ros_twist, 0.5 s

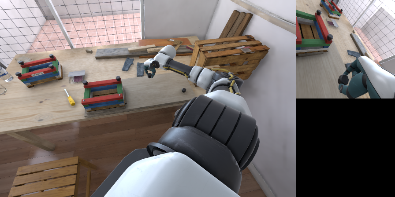R 429 -554 195, 0 0 -100, 100 -4 0, 14, tips 15 27 124, 15 66 125, 7 45 63, -10 42 56, -22 42 51. Base. Head -51 54. Camera 37 -63 793, 37 -45 -81, -77 -64 0

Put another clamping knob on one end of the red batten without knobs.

twist: {linear: {x: 0.055, y: 0.132, z: 0.012}, angular: {x: 0.00, y: 0.00, z: 1.02}}
gripper: {position: 0.000}
thumb: {thumb_x: 0.000, thumb_y: 0.000, thumb_z: 0.000}
index: {index_x: 0.000, index_y: 0.000, index_z: 0.000}
middle: {middle_x: 0.000, middle_y: 0.000, middle_z: 0.000}
ring: {ring_x: 0.000, ring_y: 0.000, ring_z: 0.000}
little: {little_x: 0.000, little_y: 0.000, little_z: 0.000}
cmd_vel: {linear: {x: 0.000, y: 0.000}, angular: {z: 0.000}}
head: {pan: 0.00, tilt: 0.00}
